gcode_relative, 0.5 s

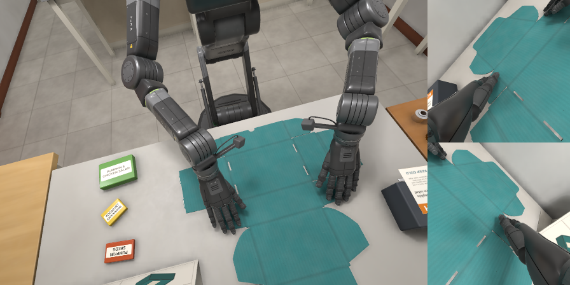R 612 -161 806, -17 -3 -98, 97 18 -17, 30, tips 55 104 74, 27 142 99, 4 156 100, -18 145 97, -39 120 89. L 595 161 817, -26 4 -96, -95 15 26, 29, tips 56 -104 75, 26 -141 100, 4 -155 100, -18 -145 97, -39 -120 89. Base. Camera 797 -138 1467, -49 -2 -87, 18 98 -12

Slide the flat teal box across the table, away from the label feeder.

T1 G91 G1 X-63.0 Y-3.4 Z0.9 A0.0 B0.0 C0.0 S28.3
T1 M100 (index) -0.7 0.2 -1.4
T1 M100 (middle) 0.9 -1.3 0.8
T2 G91 G1 X-62.3 Y-3.8 Z0.5 A0.0 B0.0 C0.0 S26.9
T2 M100 (middle) -0.3 1.7 0.8
